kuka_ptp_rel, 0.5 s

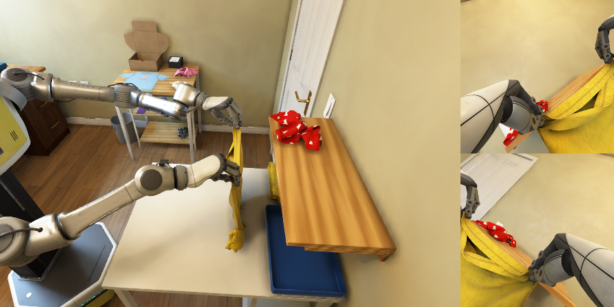R joints 68 35 -49 66 22 -24 47, 952 -138 1176, 67 23 -70, 66 24 71, 0, tips 17 43 136, 26 54 136, 9 56 136, -11 51 131. L joints 68 34 -47 65 23 -25 43, 955 134 1175, 67 -23 -70, -66 24 -71, 0, tips 18 -45 134, 26 -55 136, 5 -54 135, -11 -52 132. Torso joints 742. Base. Camera 946 -632 1697, -1 76 -65, 100 4 4

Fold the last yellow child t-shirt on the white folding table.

R: PTP_REL {A1 -2.07, A2 4.47, A3 -5.23, A4 7.40, A5 4.60, A6 -2.47, A7 0.81}
L: PTP_REL {A1 -2.81, A2 3.71, A3 -3.36, A4 7.65, A5 5.24, A6 -4.11, A7 -1.08}
